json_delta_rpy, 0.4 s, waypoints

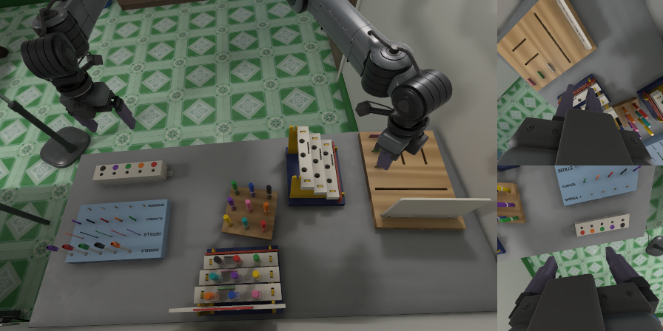R 260 -251 328, 0 0 -100, 0 -100 0, 94. L 387 436 263, 6 9 -99, 64 -77 -3, 26. Base. Camera 684 143 838, -47 -7 -88, 3 99 -10

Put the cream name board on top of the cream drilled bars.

{"right": {"position": {"x": -0.5, "y": -0.3, "z": 0.1}, "rotation": {"roll": 0.2, "pitch": 0.2, "yaw": -0.1}}, "left": {"position": {"x": 41.6, "y": 71.5, "z": -26.3}, "rotation": {"roll": 2.9, "pitch": -4.8, "yaw": 27.4}}, "base": {"forward": -0.2, "left": 0.0, "turn_left": 0.0}}
